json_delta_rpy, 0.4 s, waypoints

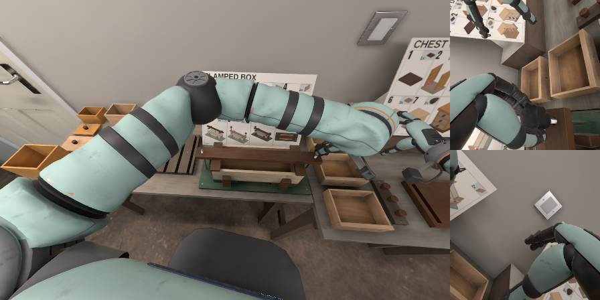R 493 -362 217, 57 8 -82, 81 11 58, 81, tips 13 -10 103, 18 89 104, 3 90 105. L 445 -211 180, 18 20 -96, -74 67 0, 31, tips 13 -14 105, 17 -58 105, 4 -57 105. Base. Head 12 48. Camera 128 13 549, 56 14 -81, 21 -98 -3

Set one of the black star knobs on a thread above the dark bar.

{"right": {"position": {"x": 0.3, "y": 0.4, "z": 0.0}, "rotation": {"roll": -0.1, "pitch": 0.0, "yaw": 0.0}, "thumb": {"thumb_x": -0.1, "thumb_y": 0.1, "thumb_z": 0.0}, "index": {"index_x": 0.0, "index_y": -0.1, "index_z": 0.1}, "middle": {"middle_x": -0.1, "middle_y": -0.1, "middle_z": 0.1}}, "left": {"position": {"x": 1.0, "y": -0.5, "z": -13.1}, "rotation": {"roll": -0.1, "pitch": 0.0, "yaw": 0.0}, "grip": 0.20, "thumb": {"thumb_x": 0.6, "thumb_y": -17.9, "thumb_z": -3.9}, "index": {"index_x": 0.4, "index_y": 10.9, "index_z": -2.9}, "middle": {"middle_x": 0.3, "middle_y": 8.1, "middle_z": -2.5}}, "base": {"forward": 0.1, "left": -0.1, "turn_left": 0.0}}
